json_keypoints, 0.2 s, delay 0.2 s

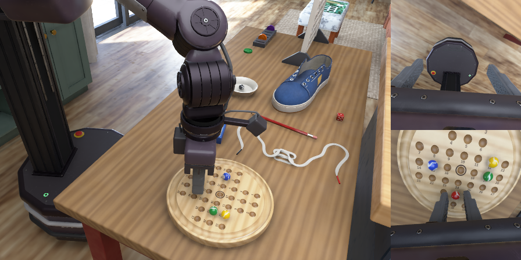R 509 -555 39, 0 0 -100, 0 -100 0, 26. L 376 -5 186, 0 0 -100, 0 -100 0, 110. Camera 508 -955 474, -2 79 -62, 100 5 4
{"right": {"points": [508.8, -555.0, 159.0, 508.7, -532.5, 39.0, 508.7, -578.1, 39.1]}, "left": {"points": [376.0, -5.5, 305.5, 375.8, -70.2, 185.4, 375.8, 59.8, 185.7]}}

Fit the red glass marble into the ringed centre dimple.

{"right": {"points": [508.0, -554.5, 152.2, 508.2, -532.2, 32.2, 508.2, -577.7, 32.3]}, "left": {"points": [375.7, -5.0, 305.6, 375.6, -69.9, 185.5, 375.6, 60.1, 185.6]}}
